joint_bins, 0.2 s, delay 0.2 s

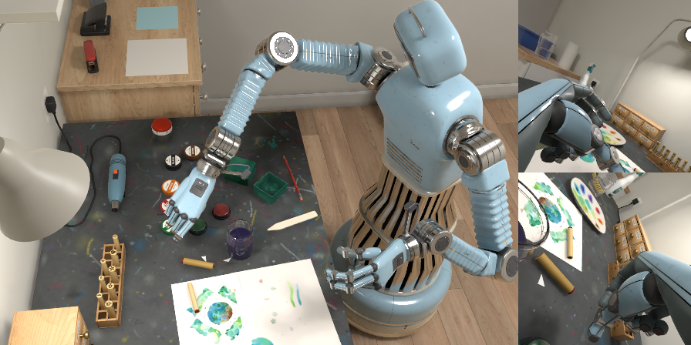R joints 120 49 -121 72 88 -17 15, 796 -103 77, 22 -31 -93, 78 62 -2, 12, tips 17 62 127, 16 111 127, 7 70 82, -9 63 71, -20 61 63. L joints 8 34 13 141 20 -46 89, 559 225 160, 57 -76 -31, -82 -52 -23, 75, tips 16 -43 128, 26 -135 127, 6 -135 127, -9 -63 71, -21 -61 63. Torso joints 216. Camera 1113 693 1216, -38 -56 -74, -84 53 4

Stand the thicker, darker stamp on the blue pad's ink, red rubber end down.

119 119 140 113 136 124 104 19 128 127 128 128 128 128 128 128 128 128 128 128 128 128 128 128 128 128 128 128 128 128 177 128 128 128 128 128 128 128 128 128 128 128 128 128 128 128 128
